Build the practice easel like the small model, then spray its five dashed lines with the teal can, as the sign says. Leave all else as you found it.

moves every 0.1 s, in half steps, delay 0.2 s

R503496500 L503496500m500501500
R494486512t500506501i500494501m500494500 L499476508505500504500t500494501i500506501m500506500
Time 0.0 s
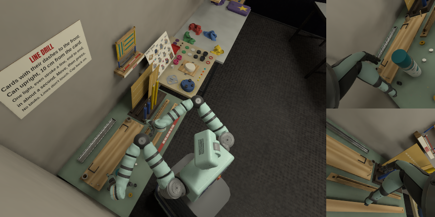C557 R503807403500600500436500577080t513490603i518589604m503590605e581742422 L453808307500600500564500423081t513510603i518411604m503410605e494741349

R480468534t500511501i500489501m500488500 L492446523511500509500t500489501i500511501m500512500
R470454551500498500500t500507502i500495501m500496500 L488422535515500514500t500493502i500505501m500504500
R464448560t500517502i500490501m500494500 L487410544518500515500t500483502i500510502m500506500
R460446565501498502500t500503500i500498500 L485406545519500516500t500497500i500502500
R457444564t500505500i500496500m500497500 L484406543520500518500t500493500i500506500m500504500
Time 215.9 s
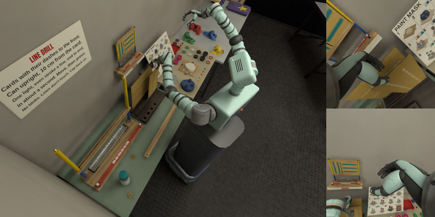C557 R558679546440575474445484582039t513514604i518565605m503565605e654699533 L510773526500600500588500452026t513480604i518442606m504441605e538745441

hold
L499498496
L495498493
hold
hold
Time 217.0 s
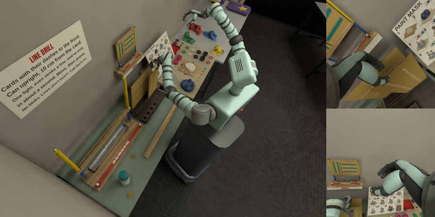C557 R558679546440575474445484582039t513514604i518565605m503565605e654699534 L509774526500600500588500452026t513480604i518442606m504441605e538746441

L501528494500500500500
L501526494
L500514497
hold
hold
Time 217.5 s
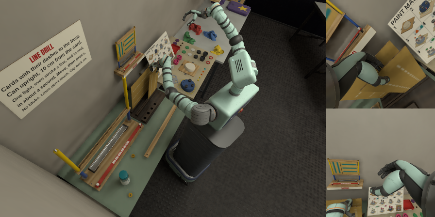C557 R558679546440575474445484582039t513514604i518565605m503565605e654699534 L509783526500600500588500453026t513480604i518442606m504441605e539748440

Lt500497500i500504500m500503500
Lt500495500i500506500m500505500
Li500506500m500505500
Lt500496500i500506500m500505500
Lt500496500i500506500m500505500
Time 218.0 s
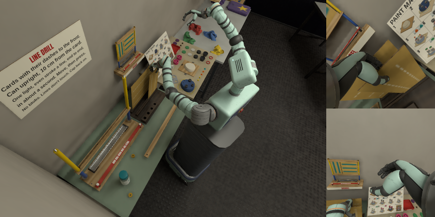C557 R558679546440575474445484582039t513514604i518565605m503565605e654699534 L509784526500600500588500453019t513477604i518446606m504444605e539748441

L501496494t500496500i500506500m500505500
Lt500496500i500507500m500506500
Lt500496500i500507500m500506500
Lt500496500m500506500
Lt500496500m500506500
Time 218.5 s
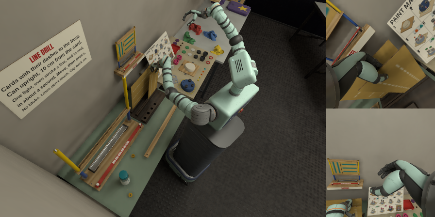C557 R558679546440575474445484582039t513514604i518565605m503565605e654699534 L509784526500600500588500453006t513471604i518454606m504452606e539748440

Lt500498500i500503499m500502500
Lt501488496i499510496m500503498
Lt502477489i498517492m500506495
Lt504469483i497522488m500509494
hold
Lt504470484i497522488m501509496
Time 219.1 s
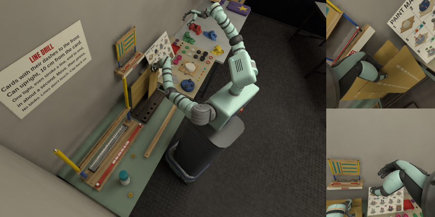C557 R558679547440575474445484582039t513514604i518565605m503565605e654699534 L509784526500600500588500453000t513468604i518459605m503457605e539748440

hold
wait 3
L501470494
L501444494
L501430494
L504430492
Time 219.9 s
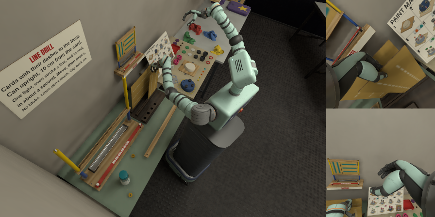C557 R558679547440575474445484582039t513514604i518565605m503565605e654699534 L509782526500600500588500453000t513468604i518459605m501458605e539748440

L519436479
L539446465m503509494e504518492
L557460448e506536484
L567470439e508542480
L560480446e509536484
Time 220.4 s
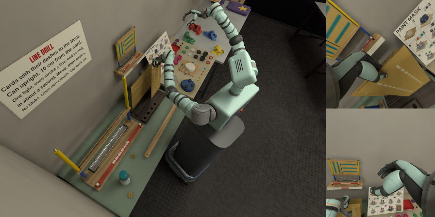C557 R558679546440575474445484582039t513514604i518565605m503565605e654699534 L514765522500600500588500453000t513468604i518459605m501458605e539747440

L546486461e515524494
L526492477
hold
hold
hold
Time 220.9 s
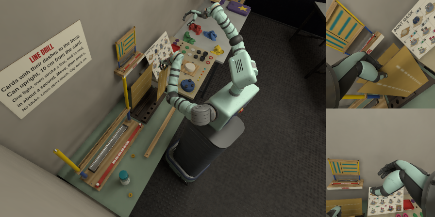C557 R558679546440575474444484582039t513514604i518565605m503565605e654699533 L527760511500600501588501453000t513468604i518459605m502458604e542756437

hold
L501498494
Lt503470483i497522487 B499503503
B497514512
B494528524
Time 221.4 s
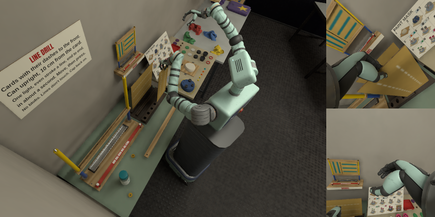C557 R558679547440575474445484582039t513514604i518565605m503565605e654699534 L527760511500600500588500453000t513468604i518459605m502458604e543756437

B491541535
B488550543
B487555547
B487555548
B488550544
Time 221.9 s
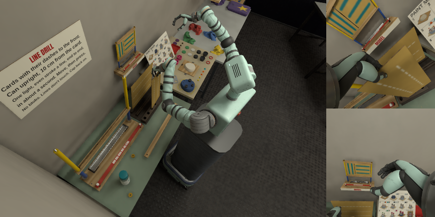C557 R535679526442575468436484576039t513514604i518565605m503565605e631698521 L508761487500600499593500462000t512468604i518459605m501458604e531757413

B490541536
B493529525
B496514512
B499508507
B501516514
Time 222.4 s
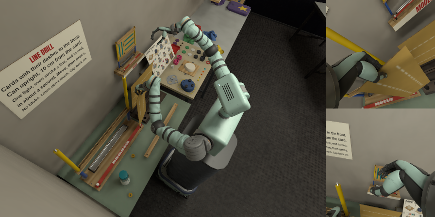C557 R505678486448576460426483565039t513514604i518565605m503565605e603699501 L484760445500600501597500476000t512468604i518459605m501458604e519756380

B502531526
B502543536
B502552544
B501557548
B501557547
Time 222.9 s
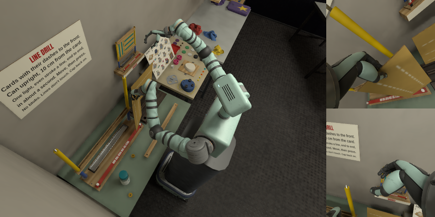C557 R492680475451574455421484560039t513514604i518565605m503565605e584698489 L474761431499600499599500484000t512468604i518459605m501458604e511757361

B501551542
B501542535
B501529525
B500514512
hold
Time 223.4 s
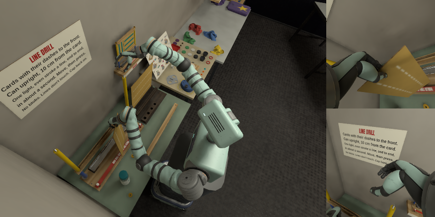C557 R460679423459576449412483545039t513514604i518565605m503565605e552699461 L450761378500600501600500500000t512468604i518459605m501458604e500757323

hold
hold
hold
hold
hold
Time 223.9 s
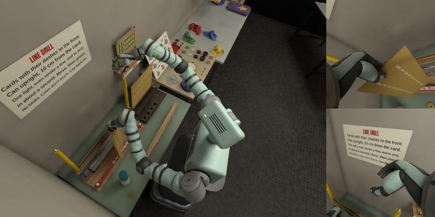C557 R459679422460575447411484544039t513514604i518565605m503565605e548699457 L449760376500600500600500503000t512468604i518459605m501458604e499756318

hold
hold
hold
R512526531505500497500t500505500i500496500m500496500
R519554558511502492500t500506500i500495500m500495500
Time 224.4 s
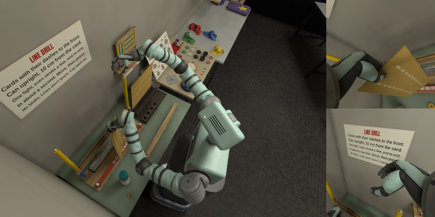C557 R458679420460575448411484543039t513514604i518565605m503565605e548699457 L448761374500600500600500503000t512468604i518459605m501458604e499756318

R523562567512502489500i500495500m500495500
R524562566512502489500t500502500i500498500m500499500
R523562564512502489500t500508499i500495499m500497499
R521562566514502488500t500501500i500498500m500499500
R521560566514502488500t500507498i500494499m500496499 Li497523487m503510494
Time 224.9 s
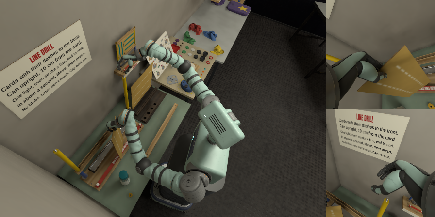C557 R462693435465582454411486544028t513519604i518560605m503560605e556705463 L449761375500600500600500503000t512468604i518459605m501458604e499756318

R521560566513502491500t500497500i500501500m500499500
R521562566513502491500
R523562567512502489500
R523562567514502488500t500498501
R521562566514504488500
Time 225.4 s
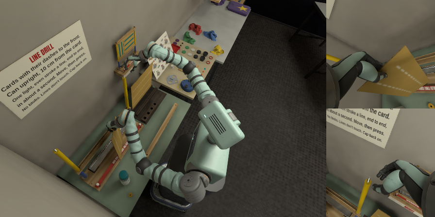C557 R468711455472590465411490544023t513522604i518557605m503558605e565711468 L449761375500600500600500503000t512468604i518459605m502458604e499756318

R520562564512504489500
R521562566513502491500
R521562566515502490500
R521562566514502488500
R521562566512502489500
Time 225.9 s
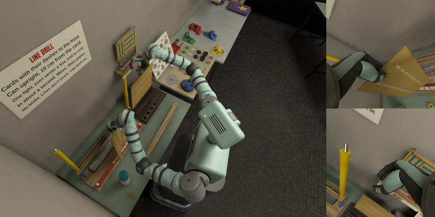C557 R474730475481595476411494545026t513520605i518559605m503558605e572717470 L449761375500600500600500503000t512468604i518459605m502458604e499756318

R521562566513502491500
R521562566515502490500
R521562566515504490500
R521562566513504491500
R520562564513502491500
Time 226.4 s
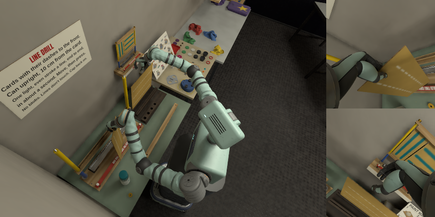C557 R480748495491599488411497545026t513520605i518559605m503558605e574723471 L449760375500600500600500503000t512468604i518459605m502458604e499756318

R518562553511502492500
R514560541510502493500
R509552523
R505542507
R503522498502500499500
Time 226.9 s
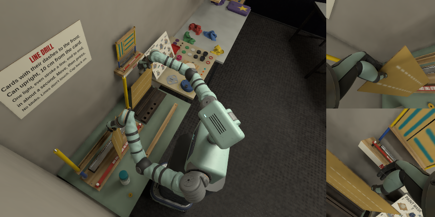C557 R485767512499600499412500547026t513520605i518559605m503558605e572729469 L449761375500600500600500503000t512468604i518459605m502458604e499757318

hold
R502496496
hold
R502498496
R500510493
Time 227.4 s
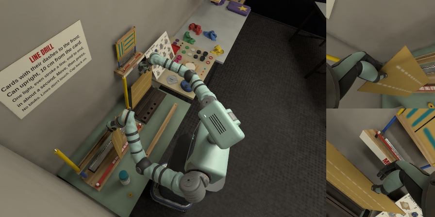C557 R485773513500600500412500547026t513520605i518559605m503558605e571732469 L449760375500600500600500503000t512468604i518459605m502458604e499757318

R499524491501502502500
R500530493
R501530494
R502526496
R502524496
